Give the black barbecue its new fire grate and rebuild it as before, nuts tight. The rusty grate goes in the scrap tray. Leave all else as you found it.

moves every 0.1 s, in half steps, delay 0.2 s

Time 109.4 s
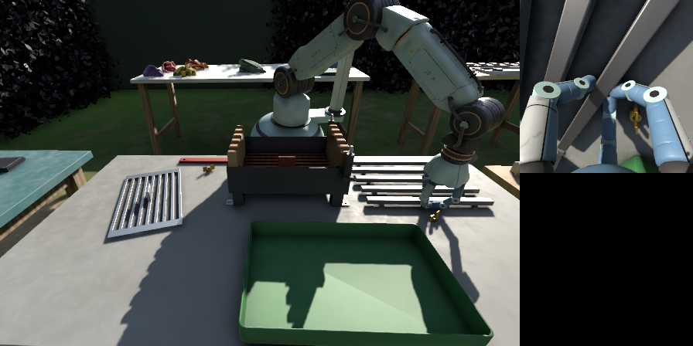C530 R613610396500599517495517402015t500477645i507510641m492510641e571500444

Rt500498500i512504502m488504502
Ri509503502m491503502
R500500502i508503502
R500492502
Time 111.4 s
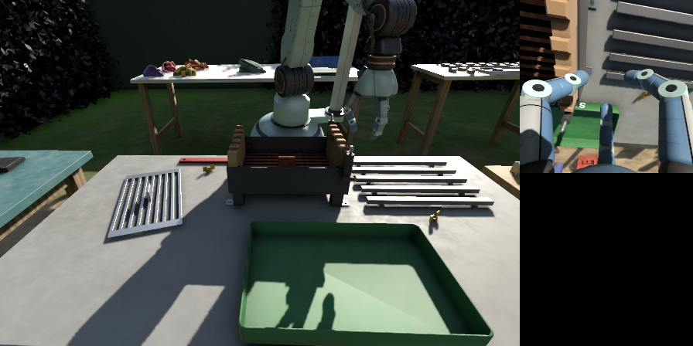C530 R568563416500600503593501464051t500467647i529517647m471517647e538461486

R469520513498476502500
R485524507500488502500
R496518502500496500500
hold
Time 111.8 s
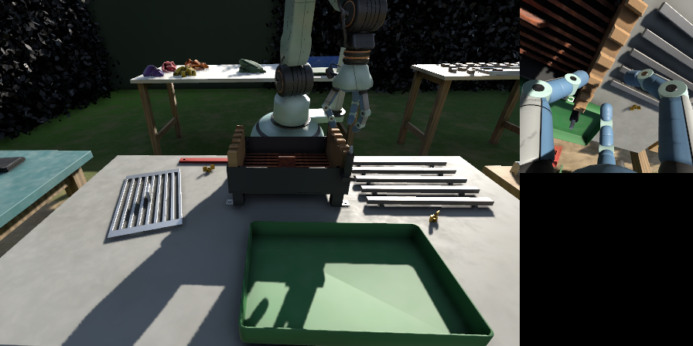C530 R557563420500600500600500494051t500467647i529517647m471517647e534458494

hold
hold
R500508500
R500518500
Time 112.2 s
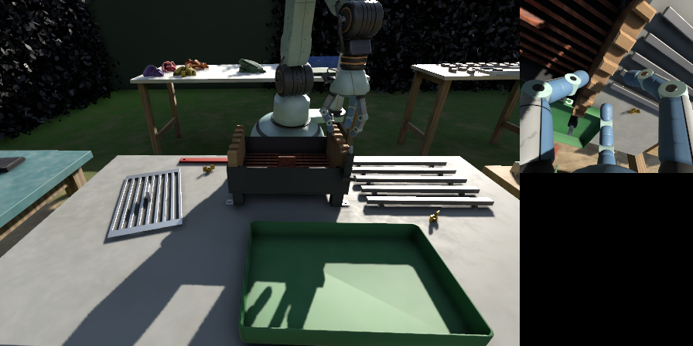C530 R556565421500600500600500496051t500467647i529517647m471517647e534459494

R500530500
R500538498
R500536500
R500530500
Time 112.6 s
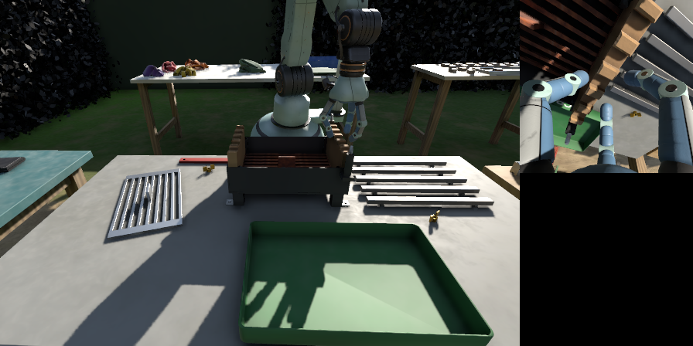C530 R556570421500600500600500495051t500467647i529517647m471517647e535459492

R500522500
R500516500
hold
hold
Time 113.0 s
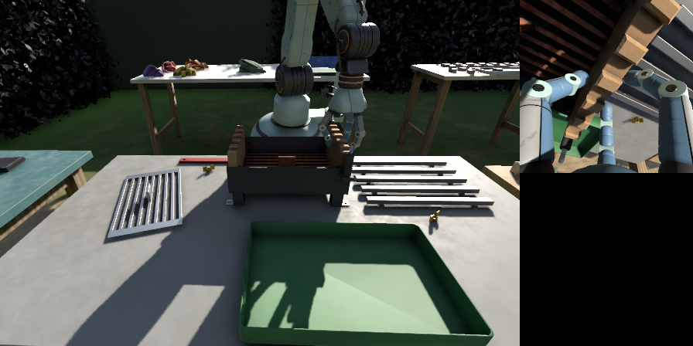C530 R556576421500600500600500495051t500467647i529517647m471517647e536460488

hold
Rt500512500i490494500m510494500
Rm511494500
Rt500513500i489494500m511494500
Rt500502499i498499499m503499499
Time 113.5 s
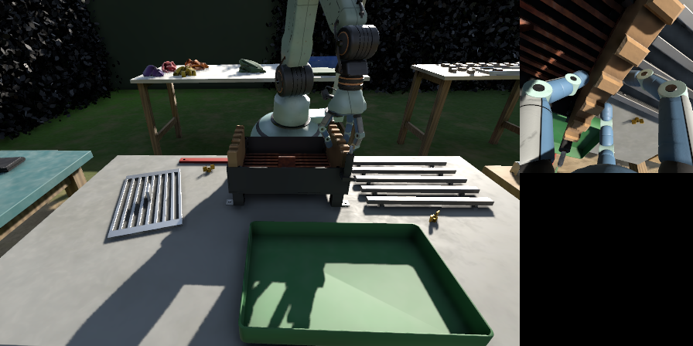C530 R556576421500600500600500495051t500467647i529517647m471517647e536460487

Rt500509495i491495495m508495495
Rt500519490i480487487m520487487
Rt500529484i471482479m528482479
Ri478483483m523483483
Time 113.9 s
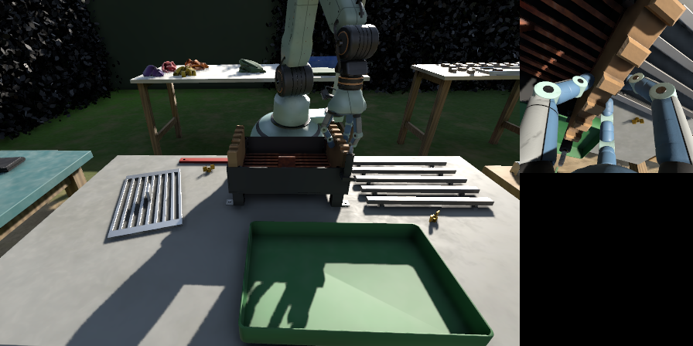C530 R556576421500600500600500495032t500475648i520512647m481512647e536460487

R502496500t500531483i486483488m515483488
R500490500t500530484i489482490m511483490
R500480500i490482490m510482490
R502470500
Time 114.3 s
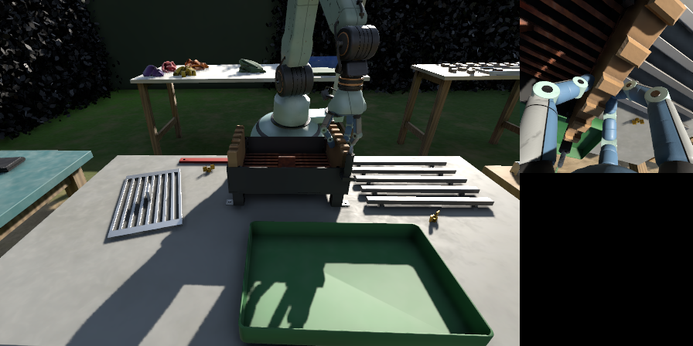C530 R556577421499600500600501495016t500476646i506510641m494510641e536460487

R502460500i491480489m510481489
R500444500m509481489
R500442500
R502452500t500531483i492480490m508480490
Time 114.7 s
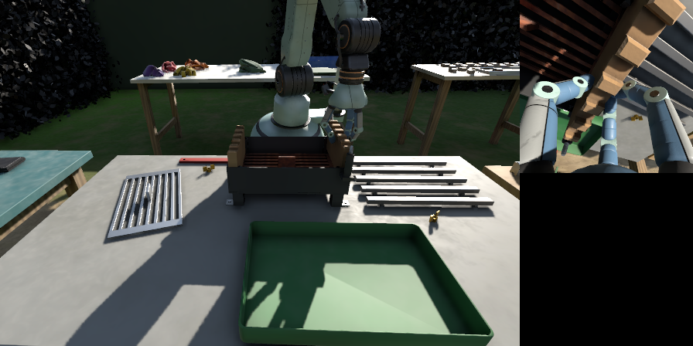C530 R556572421500600500600500495016t500476647i506509641m493509641e536459490

R502464500
R500474500t500531482i494479490m506480490
R500484500
Rt500532482i495479491m505479491
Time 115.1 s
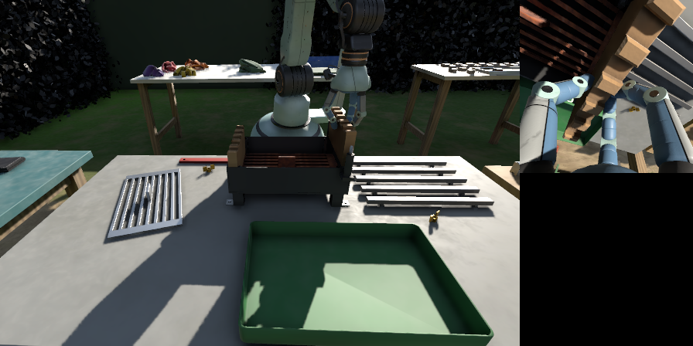C530 R556562421500600500600500495016t500475647i506509642m493509642e534458495

hold
Ri497479492m504479492
hold
R498490500i498478492m502478492
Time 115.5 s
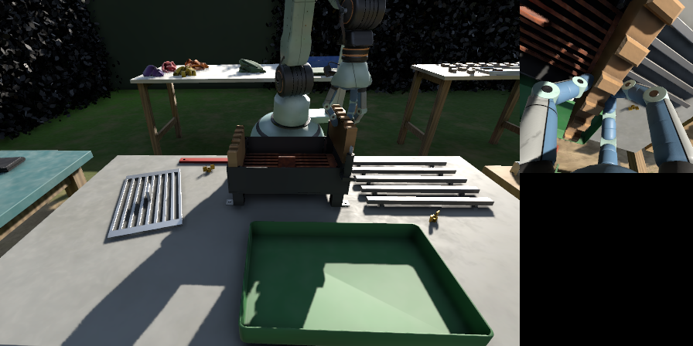C530 R556561420500600500600500495016t500475647i507509642m493509642e534458495

R498482500
R498466500
R498446500
R490432495
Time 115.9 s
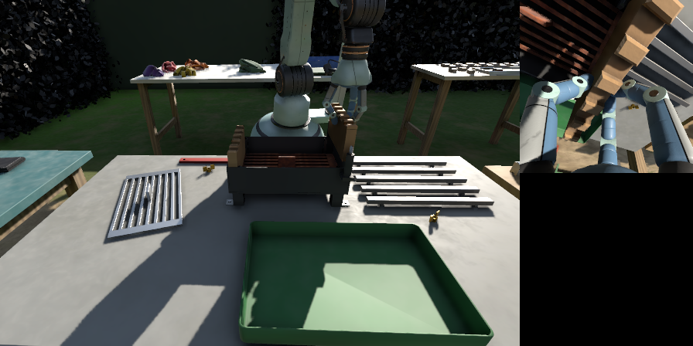C530 R556558420500600500600500495016t500475647i507508642m493508642e534458496

R481428486500502502500t500533481i498478492
R470438477500504502500
R459462468500504500500
R444484459500506500500
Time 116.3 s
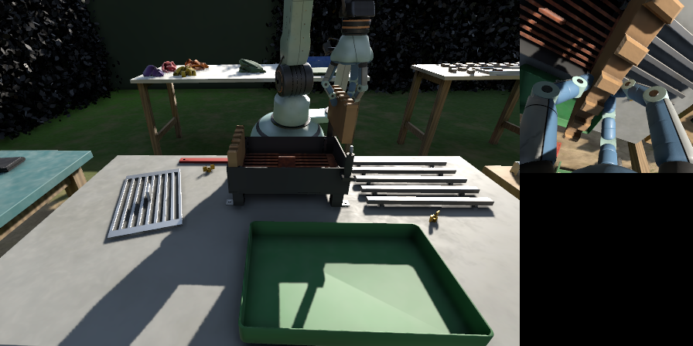C530 R553545418499600500600501494016t500475647i507508642m493508642e533457500

R429500447500508502500
R415506438500508502500
R408510431500508502500
R404512429500510502500t500534480m501479493
